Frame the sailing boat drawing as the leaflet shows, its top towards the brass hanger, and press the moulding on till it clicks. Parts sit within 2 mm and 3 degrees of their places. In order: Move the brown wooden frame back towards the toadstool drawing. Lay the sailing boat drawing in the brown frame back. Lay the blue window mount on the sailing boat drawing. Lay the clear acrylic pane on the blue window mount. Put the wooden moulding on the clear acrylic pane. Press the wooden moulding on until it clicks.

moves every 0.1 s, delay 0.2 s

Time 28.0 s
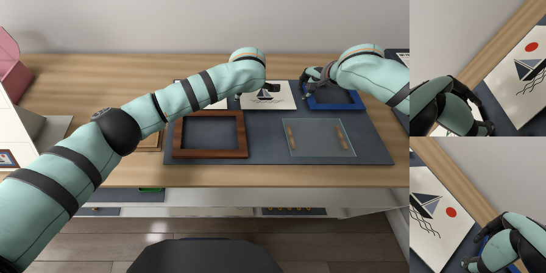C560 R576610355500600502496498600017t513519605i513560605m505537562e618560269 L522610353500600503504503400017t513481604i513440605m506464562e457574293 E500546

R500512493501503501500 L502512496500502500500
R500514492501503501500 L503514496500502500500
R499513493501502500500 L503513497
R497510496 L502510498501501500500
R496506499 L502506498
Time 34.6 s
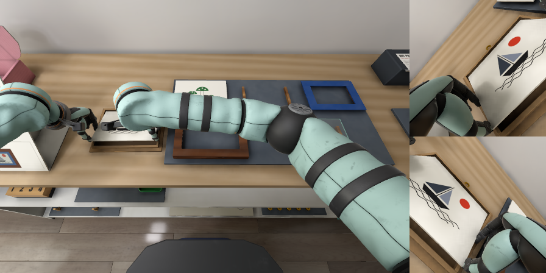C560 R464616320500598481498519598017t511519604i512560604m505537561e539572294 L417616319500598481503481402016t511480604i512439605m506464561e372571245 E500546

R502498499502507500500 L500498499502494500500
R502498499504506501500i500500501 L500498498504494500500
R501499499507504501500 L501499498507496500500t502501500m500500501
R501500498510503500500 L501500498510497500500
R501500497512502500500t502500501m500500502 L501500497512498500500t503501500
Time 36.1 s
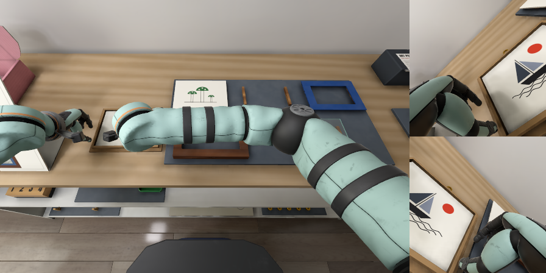C560 R467614321496600504510497599020t514516605i513562606m505536562e541573295 L415614319503600504515503401020t515484605i513438605m506464562e370572236 E500546

R502489500512494510500 L499490500513506490500
R502489500513494511500e519499503 L499490501514507489500
R502490501514494511500 L499489501514506489500
R502490501513494511500 L499489500514506489500
R501491501512494510500 L499491500513506490500
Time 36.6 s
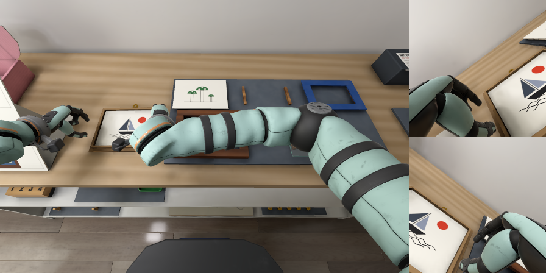C560 R466609322477594524502476597020t513516605i513562606m505536562e549573296 L414609321521595524507523403020t513483604i513438605m506464562e369574224 E500546

R501492500510495508500 L499492501511505492500
R501494500507497506500 L500494501508503494500
R501497500504498503500
L501498499
R501498499
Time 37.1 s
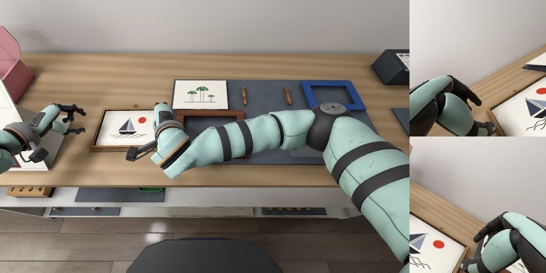C560 R466605323461584537499459591020t513516605i513562606m505536562e557574297 L414605322537584539503541409020t513483604i513438605m506464562e370575216 E500546

hold
hold
hold
R502498499 L502498499
R503498499 L503498499
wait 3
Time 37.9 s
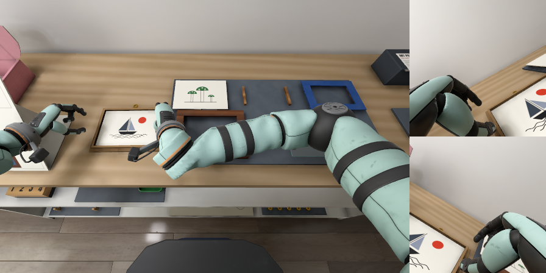C560 R466605323461584537499459591020t513516605i513562606m505536562e558574297 L415605322537584539503541409020t513483604i513438605m506464562e370576216 E500546

B500498500
B500492500
B500481500
B500469500
B500459500
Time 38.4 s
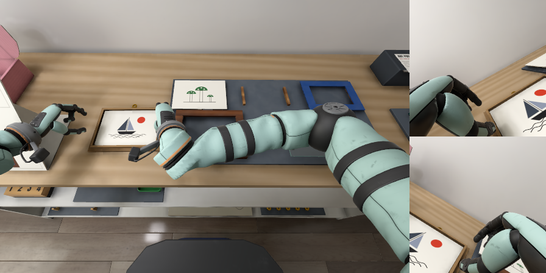C560 R467605323461584537498459591020t513516605i513562606m505536562e559574297 L415606322537584539504541409020t513483604i513438605m506464562e370576216 E500546

B500450499
B500444499
B500439500
B500436500
B500435499
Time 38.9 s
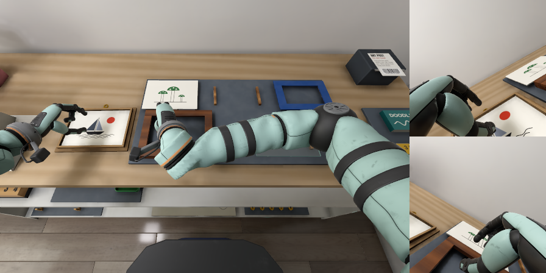C560 R467605323461584537499459591020t513516605i513562606m505536562e555574297 L415605322537584539503541409020t513483604i513438605m506464562e367576216 E500546

B500436499
B500440499
B500446499
B500454499
B500463500
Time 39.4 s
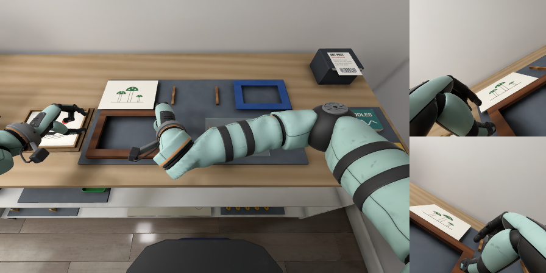C560 R466605323461584537499459591020t513516605i513562606m505536562e554574297 L414605322537584539503541409020t513483604i513438605m506464562e366576216 E500546

B500473500
B500484500
L498499499
hold
hold
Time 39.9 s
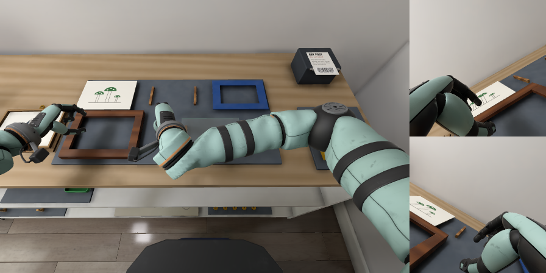C560 R466605323461584537499459591020t513516605i513562606m505536562e556574297 L414605322537584539503541409020t513483604i513438605m506464562e368576216 E500546

hold
hold
R514498503499500499500t500502500i500498500 L514497503499500501500t500499500i500501500
R525498507498501498500 L525498507498500502500
R537499511497501497500t500502500e532488502 L536498512497499503500
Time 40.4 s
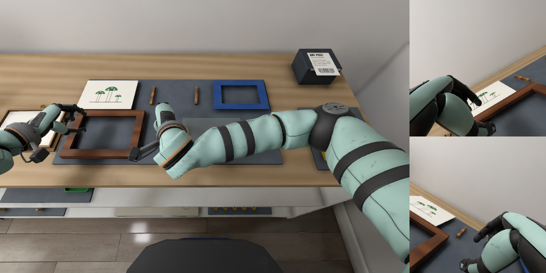C560 R467605324461584537498459591020t513517605i513562606m505536562e558574297 L415605322537585539503540409020t513483604i513438605m506464562e370576216 E500546

R545499514496501496500e540482501 L545497514496499504500
R549498516495501496500e542481498 L550497515495499505500i500501500
R550498516495502495500e542480495 L550497515495499505500m500500499
R551498515495502495500e540479492 L550497516496499505500m499500500
R550498515495501495500e539478489 L550497516496499504500
